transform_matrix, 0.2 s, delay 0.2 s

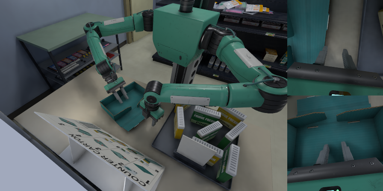R 547 -28 18, 1 66 -75, 100 -1 1, 35. L 559 187 27, 0 -6 -100, 6 100 -6, 41. Base. Camera 875 440 617, -51 -48 -71, -68 73 -1
right matrix: 0.000 1.000 0.008 0.547 0.753 -0.005 0.658 -0.028 0.658 0.006 -0.753 0.018; gripper: 0.035
left matrix: -0.998 0.061 -0.004 0.559 0.061 0.996 -0.062 0.187 0.000 -0.062 -0.998 0.027; gripper: 0.041
base: 0.000 0.000 0.000

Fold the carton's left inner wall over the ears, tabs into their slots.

right matrix: -0.004 1.000 0.012 0.547 0.753 -0.005 0.657 -0.027 0.657 0.012 -0.753 0.010; gripper: 0.034
left matrix: -0.998 0.064 -0.010 0.557 0.064 0.989 -0.136 0.166 0.001 -0.136 -0.991 0.051; gripper: 0.044
